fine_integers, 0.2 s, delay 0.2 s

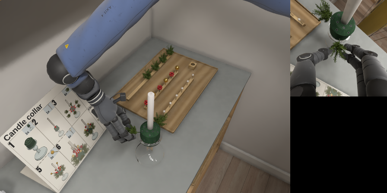R 697 -228 159, -51 -17 -85, -55 82 17, 29, tips 0 -31 177, 15 25 178, -15 18 178. Base. Camera 370 175 898, 36 -58 -73, -85 -53 0
69696,-22838,15851,8138,-24490,-28,2937,0,-3063,17663,1517,2471,17802,-1517,1778,17814,0,0,0

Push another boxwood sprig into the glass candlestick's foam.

69685,-22871,15878,8117,-24481,-39,3461,0,-3409,17676,1517,2829,17811,-1517,2134,17823,-3,1,3
